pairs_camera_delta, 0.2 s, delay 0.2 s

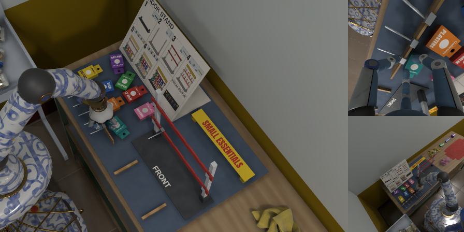R -264 29 1815, 1 45 89, 84 -49 23, 32, tips 0 -24 146, 21 12 147, -21 12 146. Base. Camera 1674, 5 -48 -87

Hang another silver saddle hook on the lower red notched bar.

position x=+0 y=+3 z=+6 rotation rx=+0.0 ry=+0.2 rz=+0.4 grip=-2 thumb thumb_x=+0 thumb_y=+2 thumb_z=+0 index index_x=-2 index_y=-1 index_z=+0 middle middle_x=+2 middle_y=-1 middle_z=+0 | base forward=+0 left=+0 turn_left=+0.0
